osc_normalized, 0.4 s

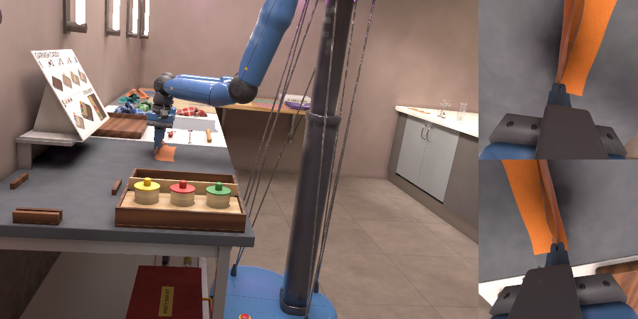R 513 -116 903, 5 1 -100, 98 17 5, 2. L 486 51 904, 5 1 -100, -98 -17 -5, 2. Base. Camera 124 1554 1286, 3 -97 -26, -99 -6 10

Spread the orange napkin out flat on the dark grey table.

[0.159, 0.025, -0.140, -0.003, 0.051, 0.000, 0.95, 0.163, 0.031, -0.144, -0.017, 0.055, 0.001, 0.94, 0.000, 0.000, 0.000]
